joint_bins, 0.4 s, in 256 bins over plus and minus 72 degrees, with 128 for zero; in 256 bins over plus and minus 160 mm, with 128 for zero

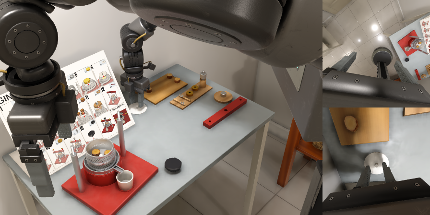R joints 59 42 -102 49 -50 3 47, 507 -504 32, 0 0 -100, -81 59 0, 34. L joints 131 29 -128 95 -72 34 150, 547 283 518, 0 0 -100, 0 -100 0, 110. Torso joints 938. Base. Camera 375 672 909, 2 -79 -61, -100 -1 -2

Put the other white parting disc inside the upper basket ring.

126 125 128 122 130 130 126 79 128 128 128 128 128 128 128 255 128 128 128 128
